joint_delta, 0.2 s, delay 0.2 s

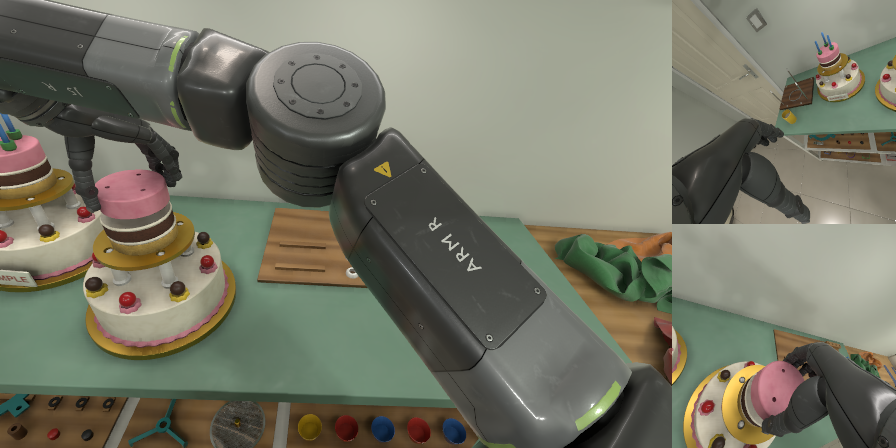R joints 123 -3 -103 48 -97 110 -72, 612 -53 229, 0 0 -100, 41 -91 0, 80, tips 15 0 125, 21 95 126, 4 96 125, -13 91 121, -27 93 108. L joints 149 65 -98 94 96 -94 29, 462 373 356, 0 0 -100, -100 0 0, 96, tips 15 12 123, 21 -106 124, 4 -106 125, -13 -107 122, -28 -104 102. Torso joints 198. Base. Head -35 30. Camera 140 -49 477, 63 -50 -59, -57 -82 8

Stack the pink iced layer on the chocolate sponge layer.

R493504499514499495512485t500515501i500491501m500495500r500499500l500500500 B500500500
